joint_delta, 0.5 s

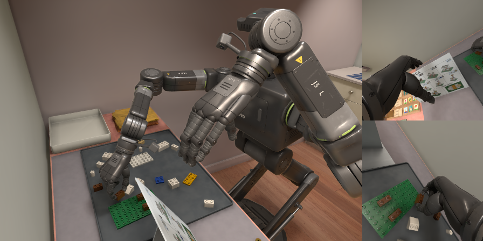R joints 100 22 -101 79 69 -52 45, 635 -37 66, 0 0 -100, 93 38 0, 15, tips 15 25 124, 16 66 125, 6 45 63, -10 42 56, -22 41 51. L joints 111 42 -51 90 71 -111 38, 525 259 397, 0 0 -100, -100 0 0, 96, tips 15 12 123, 21 -106 124, 4 -106 125, -13 -107 122, -28 -104 102. Torso joints 204. Base. Camera 782 545 656, -48 -73 -48, -84 54 2

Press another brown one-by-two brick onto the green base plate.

R492365476441405373799485t502517495i502484495m500500500r500500500l501499501 L499500500501500501501500 B500500500
